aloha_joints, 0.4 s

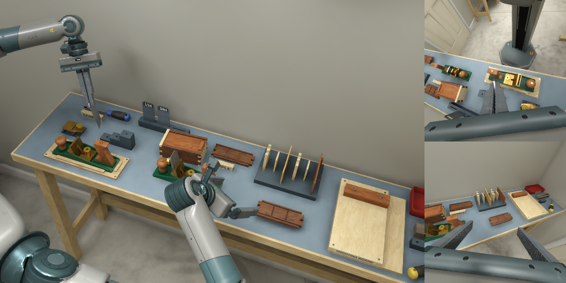R joints 57 67 -27 138 -123 103 61, 565 -414 237, 73 -15 -67, -21 -98 0, 128. L joints 105 44 -92 85 -51 94 -96, 593 209 227, -27 -42 -87, -65 74 -16, 3. Torso joints 674. Base. Camera -80 -747 1200, 58 38 -72, 59 -81 4
[1.831, 0.770, -1.600, 1.489, -0.882, 1.633, -1.672, 0.02, 0.986, 1.165, -0.463, 2.405, -2.143, 1.805, 1.060, 1.00, 0.674, 0.000, 0.000, 0.000]

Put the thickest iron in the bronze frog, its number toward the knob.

[1.787, 0.928, -1.559, 1.654, -0.852, 1.756, -1.993, 0.00, 0.986, 1.164, -0.464, 2.405, -2.145, 1.806, 1.060, 1.00, 0.674, 0.000, 0.000, 0.000]
